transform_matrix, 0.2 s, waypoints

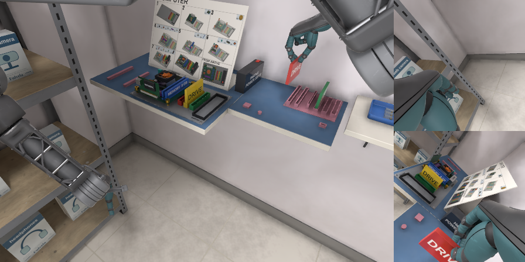R 392 -471 1059, 13 -7 -99, 44 90 0, 4, tips 15 37 124, 24 57 125, 6 56 125, -10 43 55. L 74 112 632, -1 0 -100, -88 -48 1, 96, tips 15 12 123, 21 -106 124, 4 -106 125, -13 -107 122. Camera -371 -267 1364, 76 11 -64, 15 -99 0
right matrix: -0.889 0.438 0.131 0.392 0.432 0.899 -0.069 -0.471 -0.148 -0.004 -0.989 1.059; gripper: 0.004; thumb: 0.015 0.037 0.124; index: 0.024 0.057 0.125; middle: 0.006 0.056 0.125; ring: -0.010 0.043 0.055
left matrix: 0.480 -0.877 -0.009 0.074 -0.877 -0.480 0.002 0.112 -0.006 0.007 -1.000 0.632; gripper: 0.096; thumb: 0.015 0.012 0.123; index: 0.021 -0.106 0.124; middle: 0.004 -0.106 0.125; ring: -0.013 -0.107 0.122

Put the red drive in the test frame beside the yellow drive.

right matrix: -0.892 0.432 0.132 0.389 0.428 0.902 -0.062 -0.417 -0.146 0.001 -0.989 1.059; gripper: 0.000; thumb: 0.017 0.062 0.113; index: 0.022 0.045 0.120; middle: 0.005 0.043 0.118
left matrix: 0.479 -0.878 -0.008 0.075 -0.878 -0.479 0.002 0.111 -0.005 0.007 -1.000 0.632
